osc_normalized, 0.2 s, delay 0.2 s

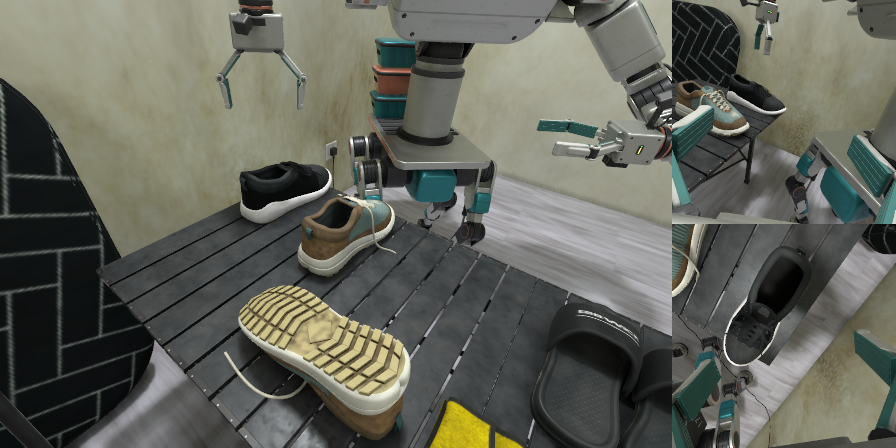R 332 -510 735, 0 0 -100, 0 -100 0, 144. L 469 84 722, -40 -91 -7, -92 40 -2, 144. Camera 1078 -437 952, -80 11 -59, 11 99 4

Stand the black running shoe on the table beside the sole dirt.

[0.069, -0.021, -0.063, -0.037, -0.044, -0.125, -1.00, 0.000, 0.000, 0.000, 0.000, 0.000, 0.000, -1.00]
